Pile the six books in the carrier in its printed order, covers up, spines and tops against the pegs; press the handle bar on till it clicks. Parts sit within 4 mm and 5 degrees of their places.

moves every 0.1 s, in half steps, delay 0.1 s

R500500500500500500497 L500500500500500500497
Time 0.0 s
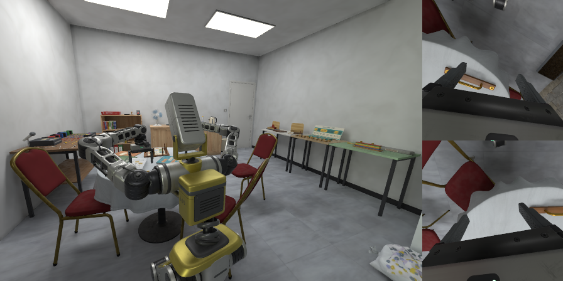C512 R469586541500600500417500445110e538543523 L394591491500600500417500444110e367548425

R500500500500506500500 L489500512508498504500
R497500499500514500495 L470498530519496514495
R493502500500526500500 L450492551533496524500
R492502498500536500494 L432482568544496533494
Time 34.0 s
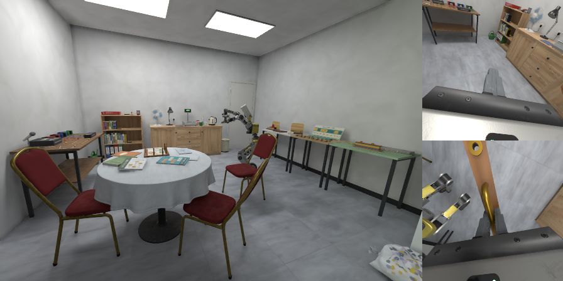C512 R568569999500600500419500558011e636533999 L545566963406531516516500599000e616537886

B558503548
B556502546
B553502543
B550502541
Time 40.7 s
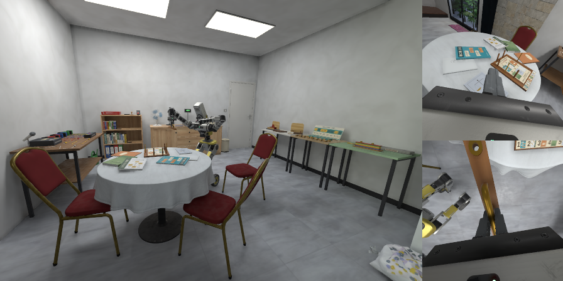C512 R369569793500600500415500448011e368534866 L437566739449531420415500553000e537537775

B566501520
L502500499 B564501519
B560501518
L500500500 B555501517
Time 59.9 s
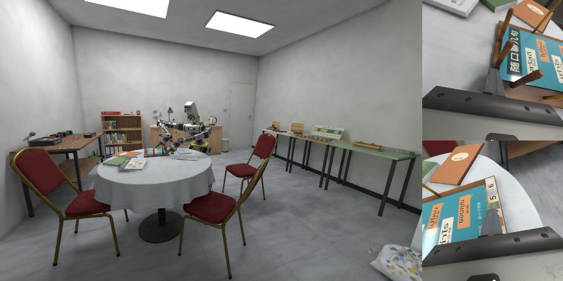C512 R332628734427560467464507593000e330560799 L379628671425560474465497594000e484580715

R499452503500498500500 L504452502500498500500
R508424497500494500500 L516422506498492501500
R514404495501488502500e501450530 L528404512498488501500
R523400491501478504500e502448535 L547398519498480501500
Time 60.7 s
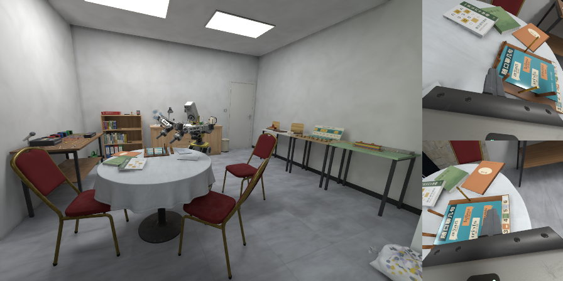C512 R339597732435557451443506582000e329545812 L394597677432558455444499583000e501557717

R554460480500454507500 L607460540494452502500
R554470480499454506500 L606470542494454502500e553482522
R548480482499458506500 L598480537497456502500e542482520
R537490487499468506500 L575490529498466501500e526488514
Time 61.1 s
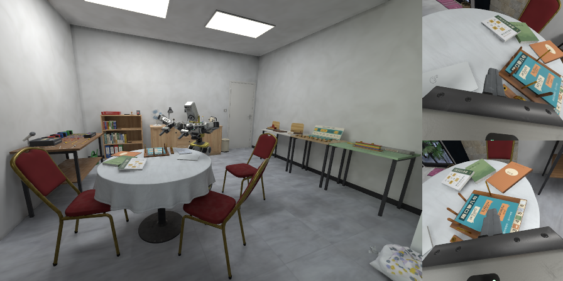C512 R351587728453555431419502558000e328543817 L417587686451554432419500559000e516551722

R526496492499480503500 L550498519500478500500e516494509
R512500497500490500500 L526502509499488498500
R502500499
hold
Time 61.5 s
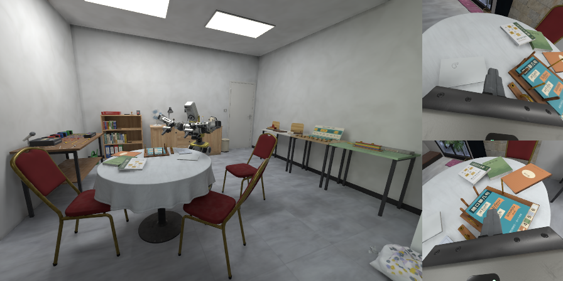C512 R357586726464553423410500543000e328543819 L429586691463553423410500543000e520550725

hold
hold
B499500499
B491500492
B477500479
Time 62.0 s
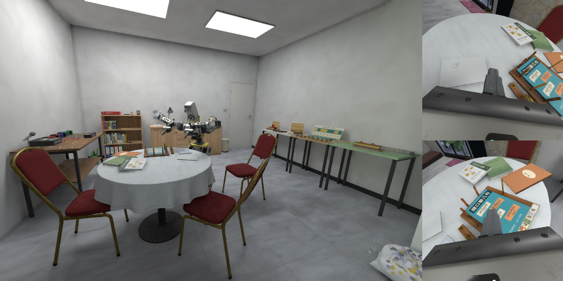C512 R356586726464553423410501543000e328543820 L429586691464553423410501543000e520550725

R501498504498500501500 L499498503 B463501466
L498496504 B452502455
B445503449
B444503448
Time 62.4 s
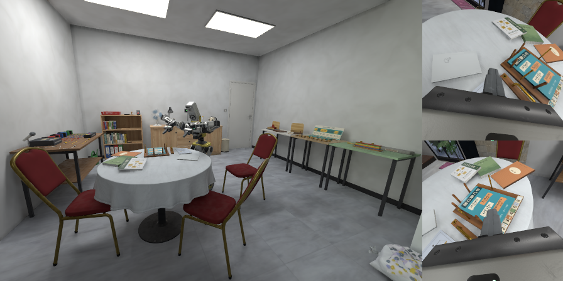C512 R354586748457553427414500551000e334544844 L423586706457553427414501551000e517550731

R501500502 B448502451
B456502459
B469501471
L501502497 B485500485
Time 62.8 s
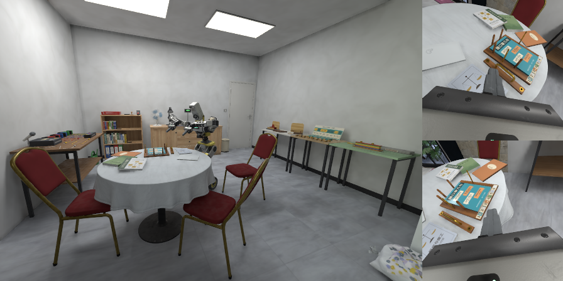C512 R355585783446553434423501563000e350544881 L417585732446553434423501563000e513549742

R498502494 L499504496 B498500493
B506500490
B510500479
L498500501 B513500467
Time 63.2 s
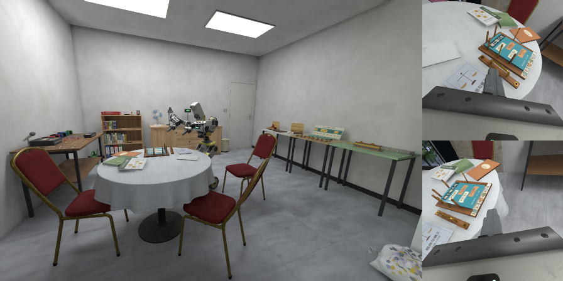C512 R355585789444553436425500567000e353544887 L414586736444553436425501567000e511550742

R499500503 B517499457
L498500501 B520499448
R498502501 B523499440
B525498433
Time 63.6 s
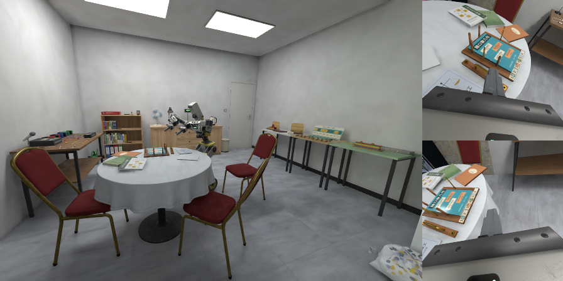C512 R342585800436553444434500575000e353544897 L394586739436553444434501575000e491550733

R498502501 B528498428
L498500501 B529498425
B530498423
B530498423
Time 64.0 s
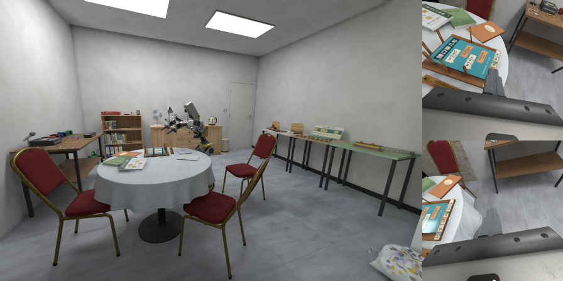C512 R321586824424553461455500589000e356544918 L357586752425553461455501589000e444550722

L500500500500502500500 B530498424
L500500500 B529498426
B527498430
B524498437
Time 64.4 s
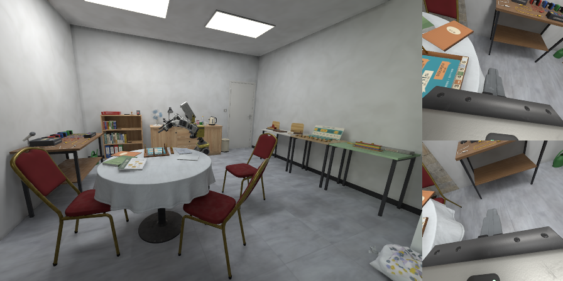C512 R309586848418553478474500597000e361544930 L329586770418553478475501597000e413550722

B522499444
B519499452
L502500499 B515499461
R502498499 B511500472
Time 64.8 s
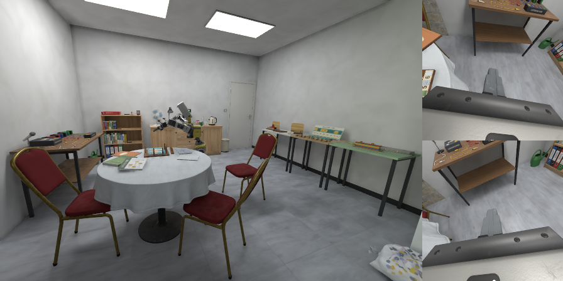C512 R302586870415553493491500600000e368544942 L308586790416553493492501600000e383550728

R501498497 B506500483
L501500494 B503500493
L502498496500498500500 B503500499
R499500498 B507500502
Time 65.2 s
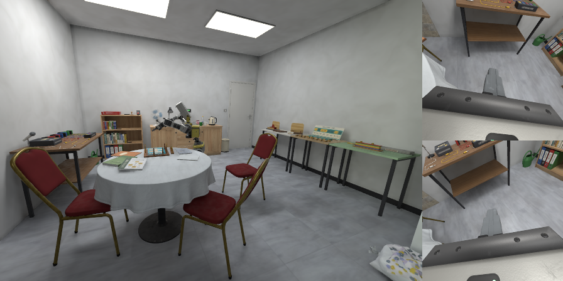C512 R301586877415553498498501600000e371544945 L302586797415553498498501600000e373550730

B513500503
B519500503
L498502501 B524500503
B529500504
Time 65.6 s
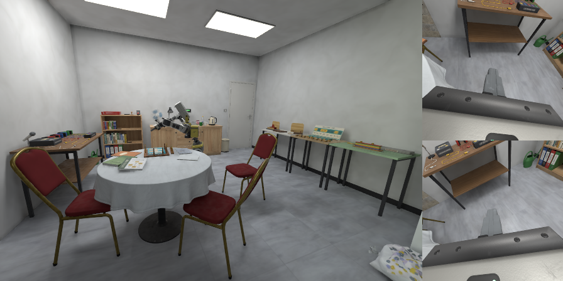C512 R294585876415553497497500600000e362544944 L296586795415553497497501600000e366550730

B534500505
B539500505
B544500506
B548501507
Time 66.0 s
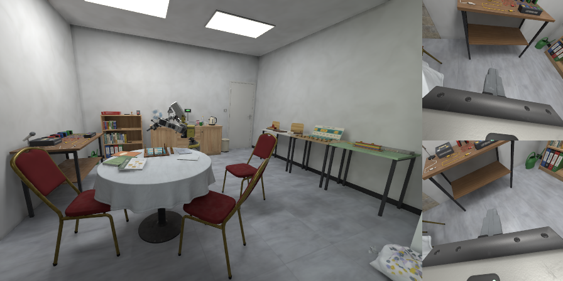C512 R280585873415553496495500600000e349544943 L284586793415553496495501600000e356550729

B551501508
B555500508
B558500509
B562501509
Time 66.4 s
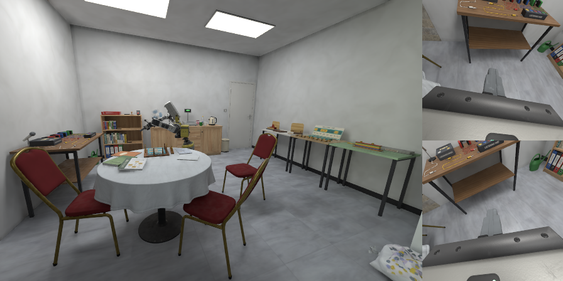C512 R257585869415553494493500600000e324544940 L262586789415553494493501600000e336550726

B564501509
B567501510
B569500510
B570500510
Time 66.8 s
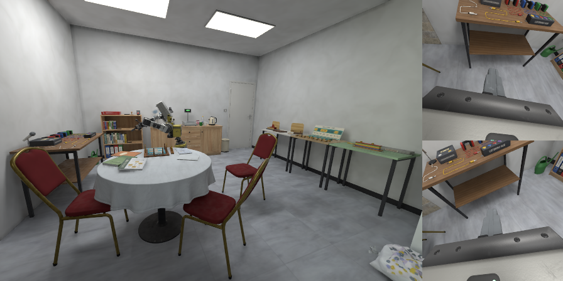C512 R228585863415553491490500600000e293544936 L235586783416553491490501600000e311550722

B571501511
B572501511
B573501511
B573501510
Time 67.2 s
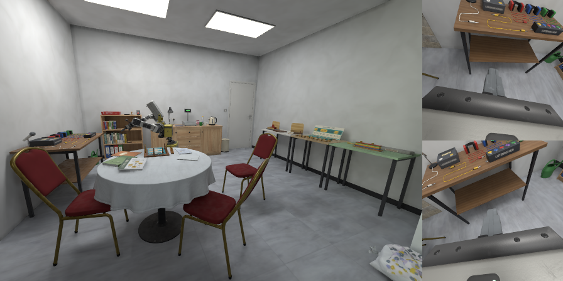C512 R195585855416553489487500599000e258544930 L206586775416553488487501599000e283550717

B573501510
B572500511
B570500511
B569501510
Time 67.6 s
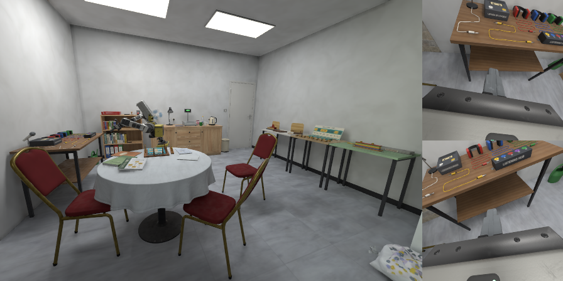C512 R162586846416553486484500599000e223544923 L175586767417553486484501599000e255550711

B567501510
B564501509
B561500509
B559500509
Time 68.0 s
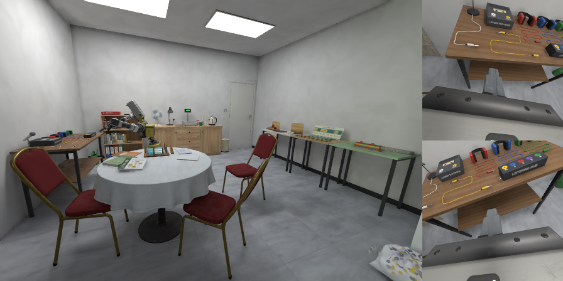C512 R133586836417553483481500598000e191544915 L148586758417553483481501598000e229550704

B556500508
B552501507
B547501507
B543500507
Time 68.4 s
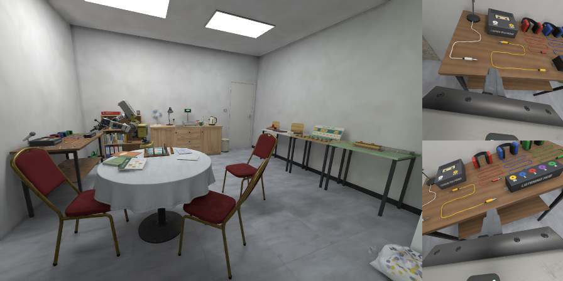C512 R108586828417553481478500598000e164544908 L125586750417553481478501598000e208550699

B539500506
B534500505
B529500504
B524500503
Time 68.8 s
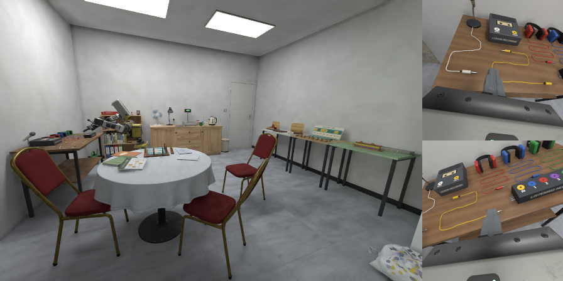C512 R090586821418553480476500597000e145544903 L109586744418553480476501597000e193550694

B519500503
B513500502
B508500501
B503500501
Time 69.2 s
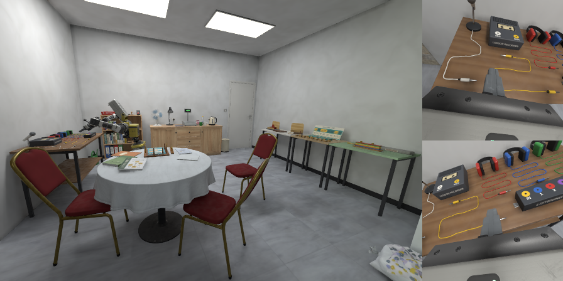C512 R082586818418553479476500597000e136544900 L101586740418553479475501597000e185550692

B501500505
B502500511
B504500519
B506500526
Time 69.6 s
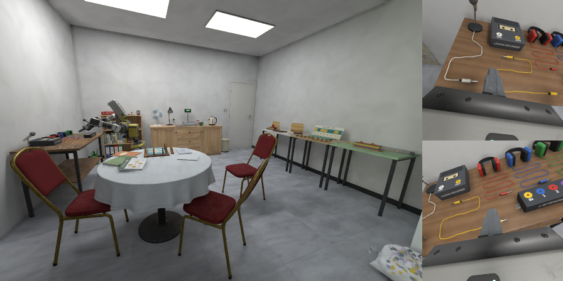C512 R081585816418553478474500597000e133544899 L102586738418553477474501597000e186550691

R502500499 B508500533
L501500497 B510500540
B511501547
R499500498 B512501553
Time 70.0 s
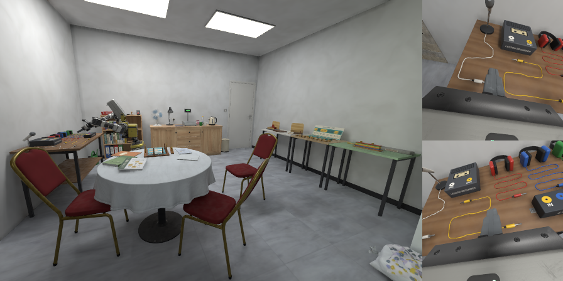C512 R078586802421553470465500594000e122544889 L106586726421553469464501593000e195550688

B513501558
L500500500 B515501563
R502500499 B516501568
B517501572
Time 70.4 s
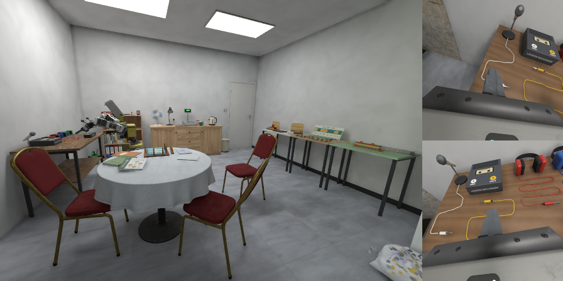C512 R076586775427553456449500586000e104544869 L117586706428553456449501586000e212550684

B517501575
B517501578
R500500500500498500500 L502500499 B518501580
B519501582
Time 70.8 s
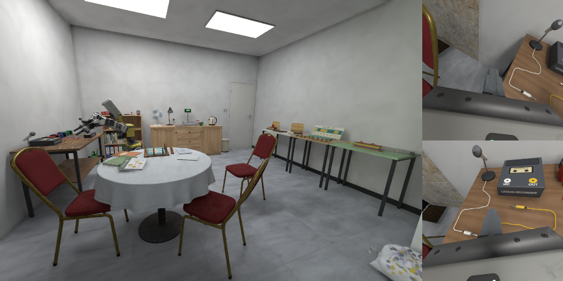C512 R081586741439553441430500572000e086543839 L137586684440553441430501572000e234550684

B519502582
R502500499 B519502582
B519502581
B518501580
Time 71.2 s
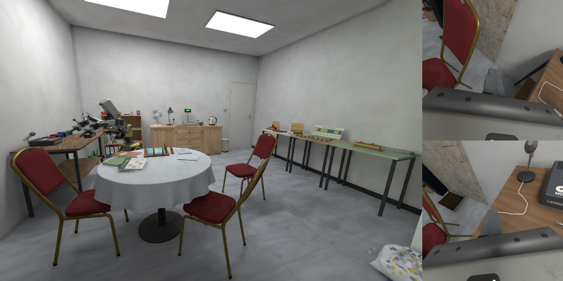C512 R095586706457553427414500551000e075544803 L164586665456553427415501552000e258550689

B517501578
B517501576
B517501572
B516501568
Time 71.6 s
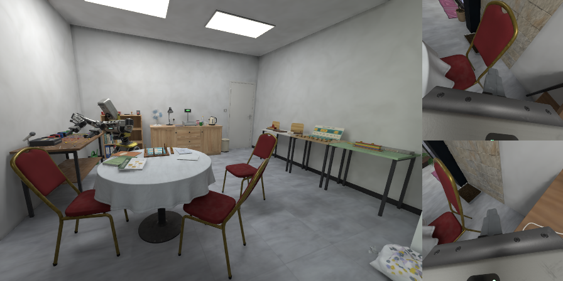C512 R116586678475553419404500529000e074544766 L193586654475553419405501530000e278550700

R498500501 L498500501 B514501563
B513501559
B512501553
B511500547
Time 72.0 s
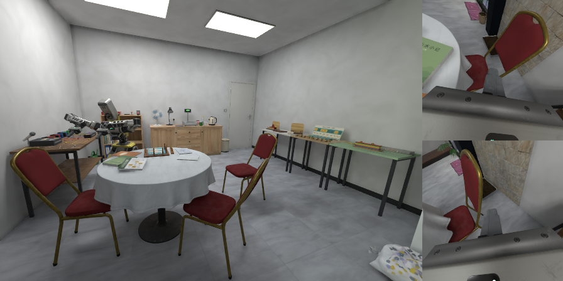C512 R138586658492553415400500510000e079544737 L218586650492553416401501510000e293550712

B509500540
B508500534
B506500527
R498500501 L499500498 B504500519
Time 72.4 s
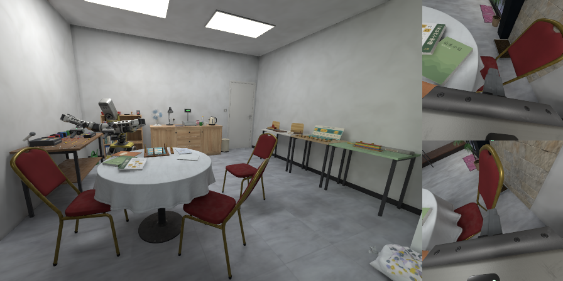C512 R154586648503553415400500497000e086544719 L234586650503553415400501497000e300550721

R498498501500502500500 L497498499 B503500511
R497498499 L497500499 B501500505
hold
R498500501
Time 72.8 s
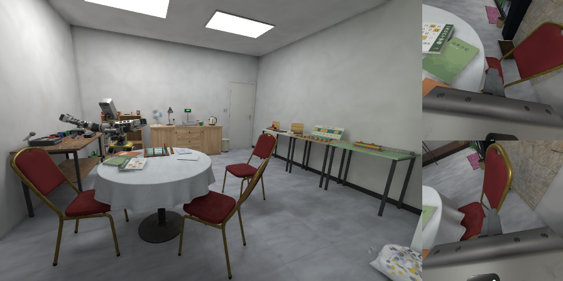C512 R159586645506553415400500494000e088544713 L239586651506553416400501493000e302550724

hold
L500500500
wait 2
B501500502
B502500509
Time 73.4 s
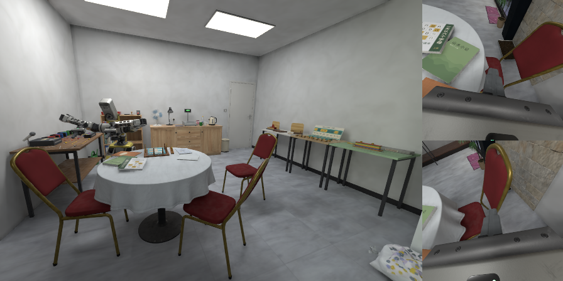C512 R159586646506553415400500494000e088544713 L239586651506553415400501493000e302550724

B505500519
B508500530
R502500499 L502502499 B510500540
L503502501 B512501548
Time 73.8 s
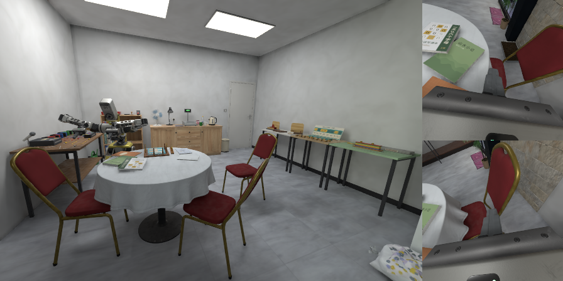C512 R166586642510553416401500488000e092544706 L246586652511553416401501488000e305550728

R503500501 B515501556
B517501563
R502500499 L502500499 B518501568
B518501573
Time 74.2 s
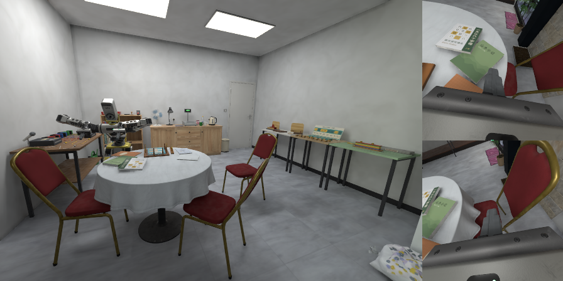C512 R191586634524553419404500472000e106544684 L267586656525553419404501471000e313550742

B519501576
B520502578
B521502579
B520501578
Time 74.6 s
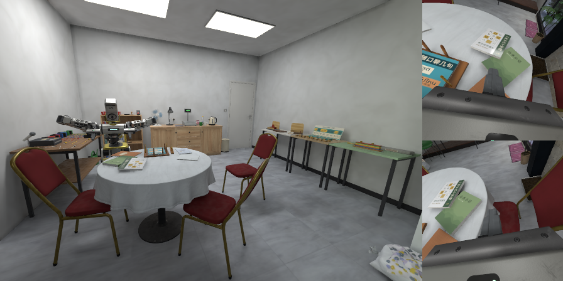C512 R225585629542553427413500450000e132543658 L295586669543553427413501450000e319550763

R500500500 B520501576
B519501572
B517501568
B516501562
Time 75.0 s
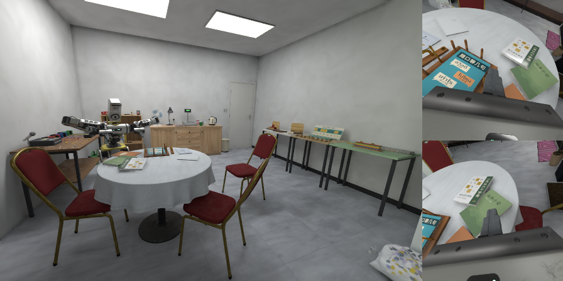C512 R260586632558553438427500431000e163543639 L318586687558553439427501431000e320550785

B514501554
B512501546
R497500499 B510501538
L499500498 B507500529
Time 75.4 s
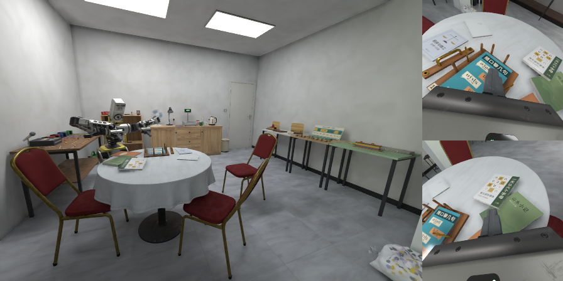C512 R285586640568553449440500420000e188543630 L333586704568553450440501420000e318550800

L499500498 B504500518
B502500508
R497500499 L499498498
hold
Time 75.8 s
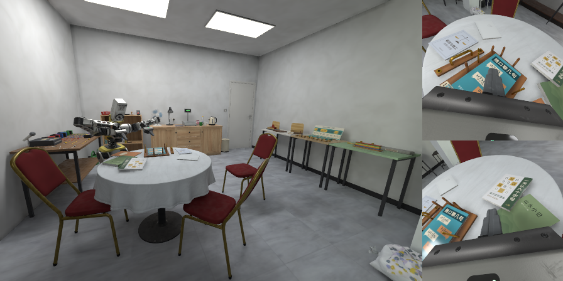C512 R293586644571553454445500416000e197544628 L337586711571553454445501416000e316550806

hold
hold
R510488486502500503500
R524480467506500508500
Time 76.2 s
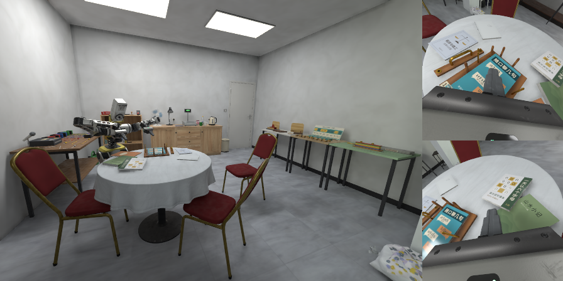C512 R293586644571553454445500416000e196544628 L337586711571553454445501416000e316550805

R543484442510502515500
R558496422514502520500
R565512410515502521500e546502507
R567524406516502523500
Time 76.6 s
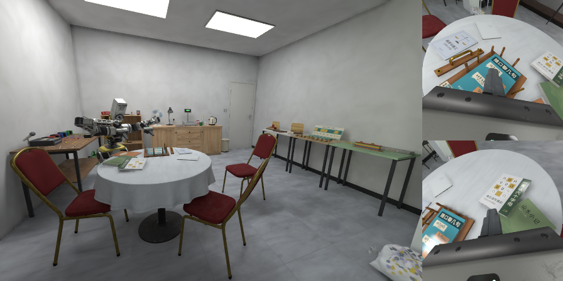C512 R302583632564563457444500417000e200544628 L337586711571553454445501416000e316550805

R566538409516500523500
R562552414515500521500
R555568421512502518500
R549580433511502517500
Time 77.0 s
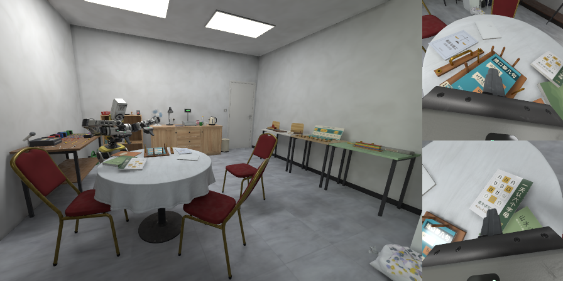C512 R316591612551578465443500418000e216548631 L337586711571553454445501416000e316550805

R537590448508500512500
R525594466504500509500
R513580479
R504556492
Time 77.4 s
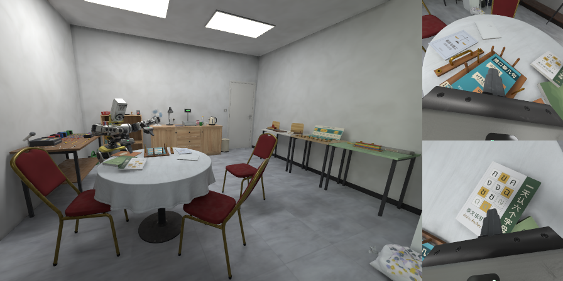C512 R324609600543585470443500418000e231561636 L337586711571553454445501416000e316550805

R501526497
hold
R500502500
hold
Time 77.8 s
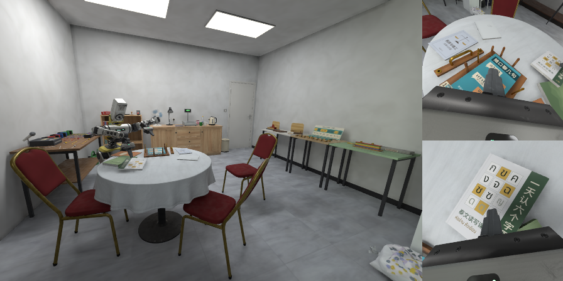C512 R325617599542585470443500418000e233565636 L337586711571553454445501416000e316550805

hold
hold
R500516500503500501500
R500534500
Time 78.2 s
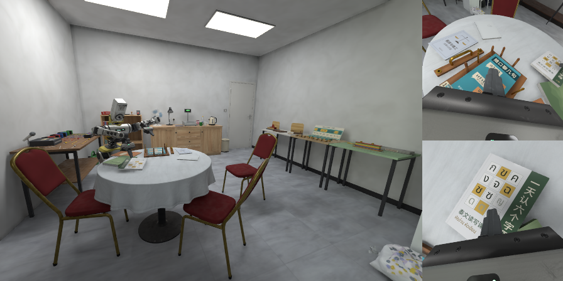C512 R325617599542585470443500418000e233565636 L337586711571553454445501416000e316550805

R501540502
R500534500
R500526500
R497518502
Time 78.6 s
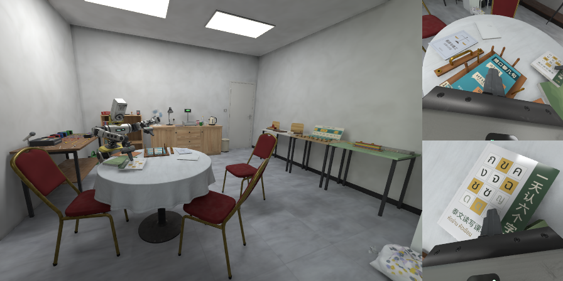C512 R325625599542586471443500418000e233569636 L337586711571553454445501416000e316550805

R487512509
R474512518
R457510529
R444510536e448468473
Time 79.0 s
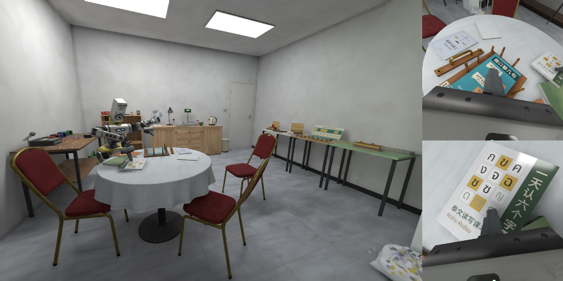C512 R322625602544585470443501418000e230568633 L337586711571553454445501416000e316550805

R439510539e447470476
R439510539
R441510541
R440514543
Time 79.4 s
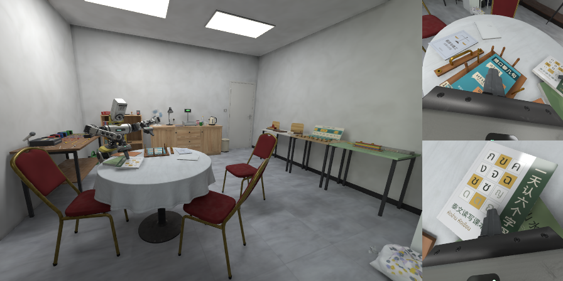C512 R311624609544585470443501418000e218561628 L337586711571553454445501416000e316550805

R441516545
R444514546
R447514546
R448514548e469492494
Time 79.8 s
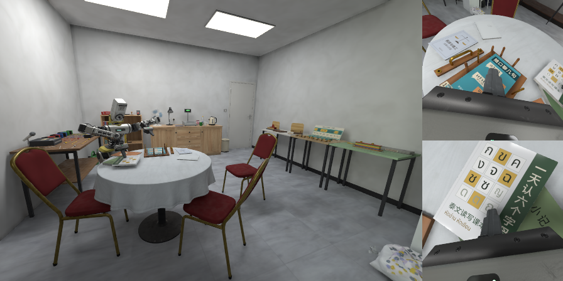C512 R299624619544585470443501418000e208558625 L337586711571553454445501416000e316550805

R450512551e473490496
R451512553e476494497
R452512554e479496497
R453512556
